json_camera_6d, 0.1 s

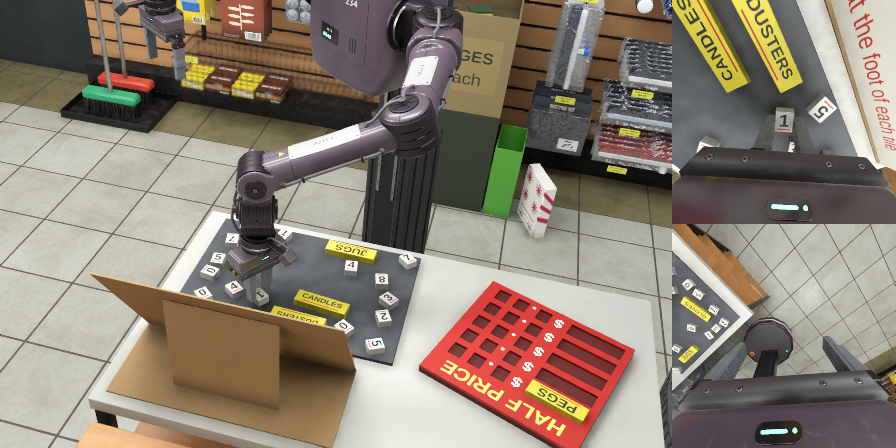R -372 -352 1635, -5 78 62, -63 -50 59, 110. L -156 136 1508, -5 79 62, -76 37 -54, 25. Base. Camera 1084, 5 -78 -62
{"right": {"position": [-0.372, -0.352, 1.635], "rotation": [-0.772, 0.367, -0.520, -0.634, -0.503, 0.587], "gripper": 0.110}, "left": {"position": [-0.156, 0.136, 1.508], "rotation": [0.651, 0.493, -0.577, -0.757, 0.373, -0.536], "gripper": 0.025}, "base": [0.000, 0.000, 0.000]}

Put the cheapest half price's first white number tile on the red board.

{"right": {"position": [-0.371, -0.353, 1.635], "rotation": [-0.772, 0.365, -0.520, -0.634, -0.503, 0.588], "gripper": 0.110}, "left": {"position": [-0.150, 0.123, 1.495], "rotation": [0.638, 0.500, -0.586, -0.769, 0.365, -0.525], "gripper": 0.015}, "base": [0.000, 0.000, 0.000]}
